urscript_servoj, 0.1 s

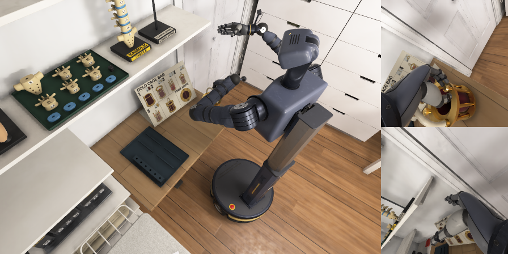R joints 48 43 -25 102 -89 43 -111, 600 -122 1340, 1 100 -4, 100 -1 -9, 96, tips 15 -12 123, 21 106 124, 4 106 125, -13 107 122, -28 104 102. L joints 52 13 -77 105 16 -98 65, 480 -21 984, 2 17 -98, -99 16 1, 25, tips 15 -27 125, 24 -67 125, 6 -67 125, -10 -40 66, -21 -39 59. Torso joints 827. Base. Camera -257 742 2058, 47 -33 -82, -57 -82 0
servoj([0.8312, 0.7501, -0.4405, 1.7838, -1.5461, 0.7554, -1.9387]) # right
rq_move(0) # right
set_thumb([0.015, -0.012, 0.123]) # right
set_index([0.021, 0.106, 0.124]) # right
set_middle([0.004, 0.106, 0.125]) # right
set_ring([-0.013, 0.107, 0.122]) # right
set_little([-0.028, 0.104, 0.102]) # right
servoj([0.9014, 0.2232, -1.3443, 1.8390, 0.2782, -1.7138, 1.1336]) # left
rq_move(188) # left
set_thumb([0.015, -0.027, 0.125]) # left
set_index([0.024, -0.067, 0.125]) # left
set_middle([0.006, -0.067, 0.125]) # left
set_ring([-0.010, -0.040, 0.066]) # left
set_little([-0.021, -0.039, 0.059]) # left
set_torso([0.827])
set_base([0.000, 0.000, 0.0000])

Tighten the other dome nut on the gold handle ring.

servoj([0.8965, 0.2074, -1.3381, 1.8245, 0.2670, -1.7418, 1.1608]) # left
rq_move(216) # left
set_thumb([0.015, -0.033, 0.125]) # left
set_index([0.024, -0.062, 0.125]) # left
set_middle([0.006, -0.062, 0.125]) # left
set_base([0.000, 0.000, 0.0002])
